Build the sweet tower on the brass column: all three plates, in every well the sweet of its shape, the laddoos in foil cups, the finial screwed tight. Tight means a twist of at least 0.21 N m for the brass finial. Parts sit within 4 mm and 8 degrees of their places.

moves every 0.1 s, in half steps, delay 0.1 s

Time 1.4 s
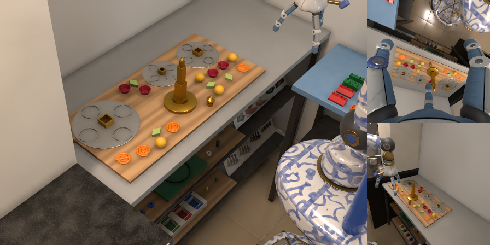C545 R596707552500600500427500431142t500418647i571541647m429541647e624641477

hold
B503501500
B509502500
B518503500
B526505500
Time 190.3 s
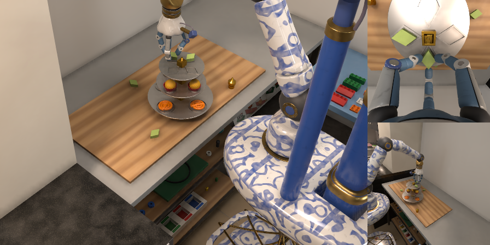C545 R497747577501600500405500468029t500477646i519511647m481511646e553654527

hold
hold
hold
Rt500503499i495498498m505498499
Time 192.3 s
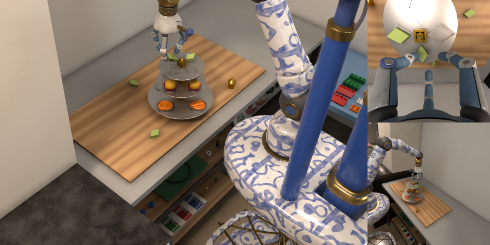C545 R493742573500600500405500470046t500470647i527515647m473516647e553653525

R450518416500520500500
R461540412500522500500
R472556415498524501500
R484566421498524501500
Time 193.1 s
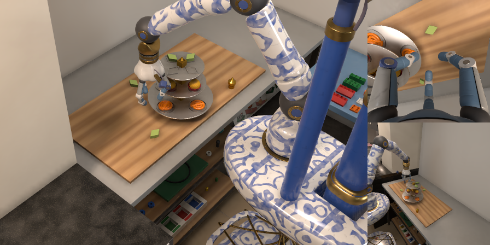C545 R482764538501600500400501503046t500470647i527515647m473516647e543654513

R514578448500518500500
R512562462500512500500
R509542478498506501500
R504520491
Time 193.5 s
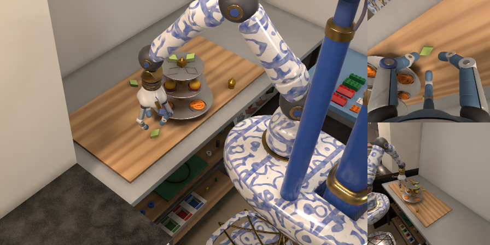C545 R484779528501600500401501515046t500470647i527515647m473516647e537658510

hold
R502500499500500500500
hold
R500502500
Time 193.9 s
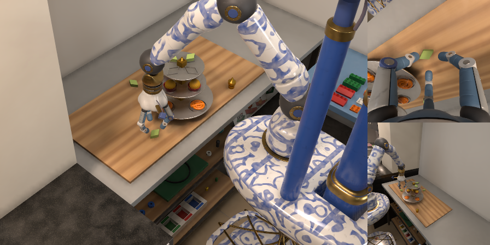C545 R484781528501600500401501515046t500470647i527515647m473516647e536659511

R500516500
R503530501
R503536501
R502536499
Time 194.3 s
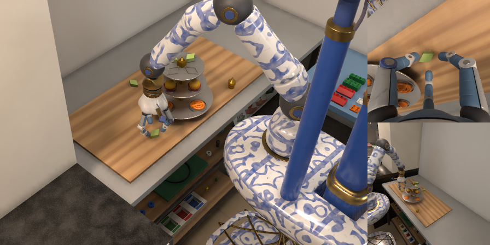C545 R485786528501600500401501515046t500470647i527515647m473516647e534660511

R500530500
R500520500
R500510500
hold
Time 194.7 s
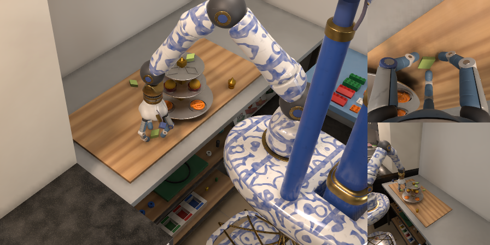C545 R485791528501600499401501515046t500470647i527515647m473516647e531664512

Rm501500500
hold
Rt500503500i497499500m503498500
Rt500509500i492496500m508495500
Rt500507500i494497500m506496500
Rt500504499i494497498m506496498
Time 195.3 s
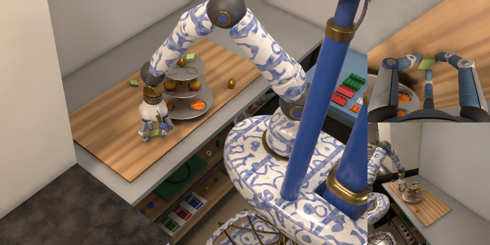C545 R485791528501600500401501515036t500475647i523513647m477513647e531664512

Rt500505498i493496497m507496497
hold
hold
Ri495497499
hold
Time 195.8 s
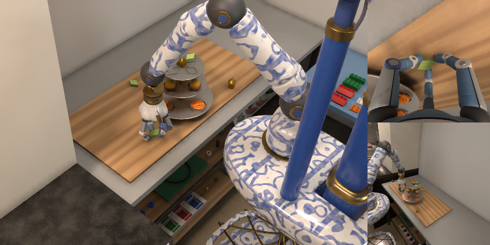C545 R485792528501600500401501515029t500478646i519511646m480511646e530664512

hold
R501480502
R501458502
R504432507
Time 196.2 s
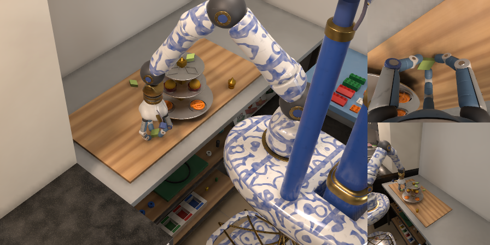C545 R485790528501600500401501515029t500478646i519511646m480511646e531663512

R505414513
R510402524
R515398533500502500500
R517400543
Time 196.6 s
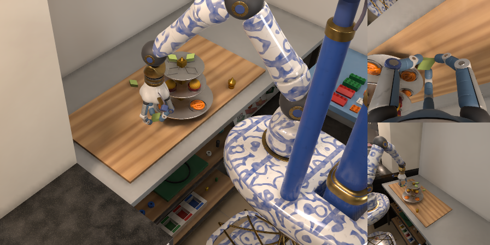C545 R486772531500600500401500515029t500478646i519511646m480511646e542655511

R521406550501502497500
R524414560501504497500
R529420569
R533436577
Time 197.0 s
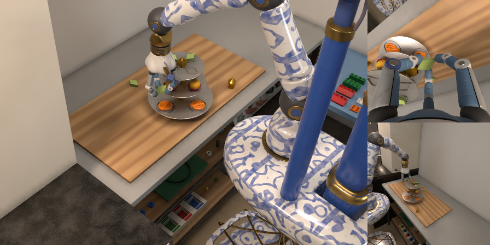C545 R490752541500600500402500517029t500478646i519511646m480511646e554649511

R534454579500502500500
R526480563
R517500543
R508506520
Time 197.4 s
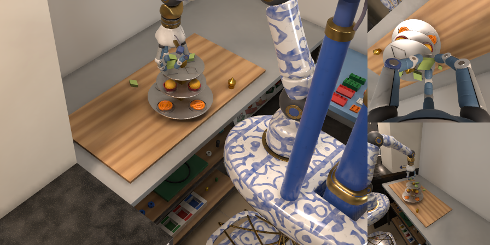C545 R497742557500600499402500519029t500478646i519511646m480511646e558647514

R504502507
hold
R500500500
R500502500
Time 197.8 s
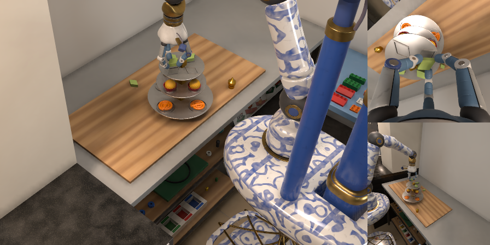C545 R498742560500600500402500519029t500478646i519511646m480511646e558648515

R501510497500498500500i494497497
R503520496500494500500
R502522499
R500520500
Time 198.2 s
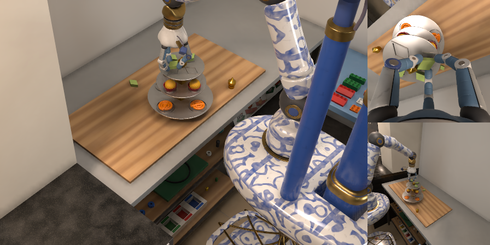C545 R499745559500600500401500516029t500478646i519511646m480511646e558648515

R500516500
R500512500e491504496
R502506499
hold
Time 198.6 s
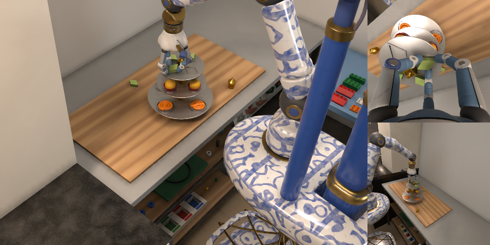C545 R499749559500600500401500516029t500478646i519511646m480511646e556649515

R500500500
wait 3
Rt500502499i497499499m503499499
Rt500499500i499500500m501500500
Ri501500500m499501500
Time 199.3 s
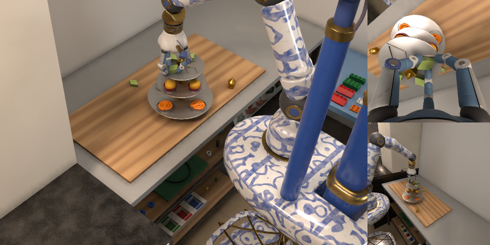C545 R499749559500600500401500516029t500477646i519511646m480511646e556649515

Rt500498500i502501500m498501500
Rt500498500i502501500m498501500
Rt500497500i503502500m498501500
Rt500495500i506504500m496503500
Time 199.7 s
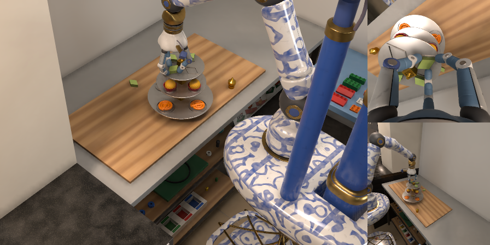C545 R499749559500600500401500516033t500475646i520512646m477512646e556649515

Rt500495500i507504501
hold
Ri502501501
hold
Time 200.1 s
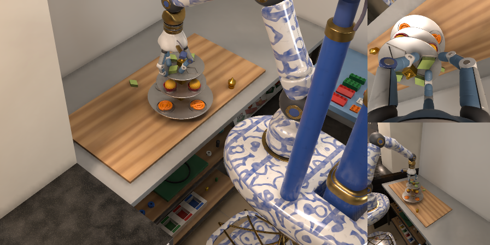C545 R499749559500600500401500516045t500470646i527516647m474515646e556649515

hold
R498484501
R489470501
R465472507499504498500
R436484515499510498500
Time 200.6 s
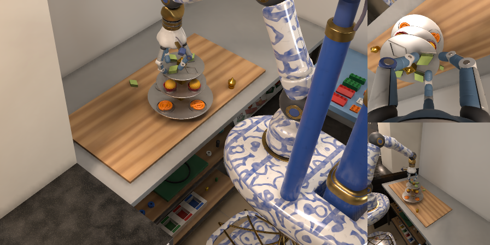C545 R497745559500600500401500516045t500470646i527516647m474515646e556649515

R420506528500516500500
R418526538501520502500
R425542547501524502500
R434552556501528502500
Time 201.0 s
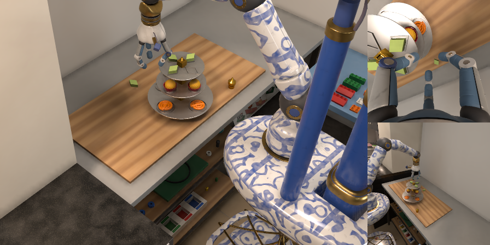C545 R480747566501600500404501529045t500470646i527516647m474515646e543656520

R446562561501528502500
R456568563501528502500
R465572563501528502500
R474576563501526502500
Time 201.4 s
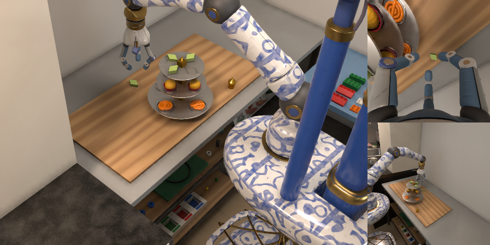C545 R469761579502600499413502548045t500470646i527516647m474515646e529672530

R484580556501524502500
R490578546502520504500
R495562530502514504500
R499542516501508502500
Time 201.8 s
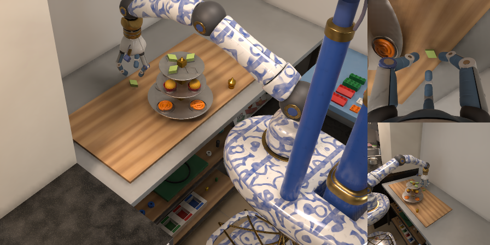C545 R465777590501600499421501562045t500470646i527516647m474515646e523688539

R501522506
hold
hold
hold
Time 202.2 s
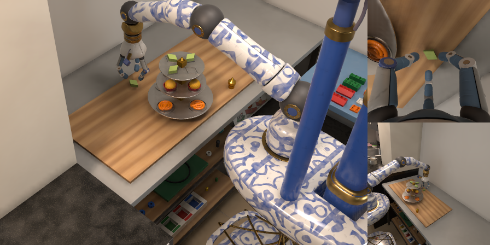C545 R465781591501600499423501564045t500470646i527516647m474515646e522692540

R500516500
R501532502500502500500
R501540502
R500536500
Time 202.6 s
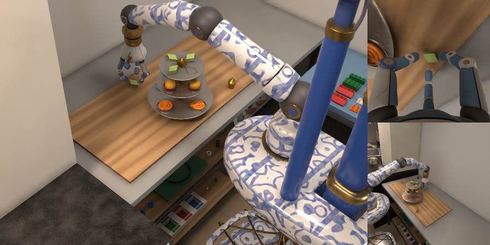C545 R465786592501600499423501564045t500470646i527516647m474515646e521693541

R502530499
R502520499
R500510500
hold
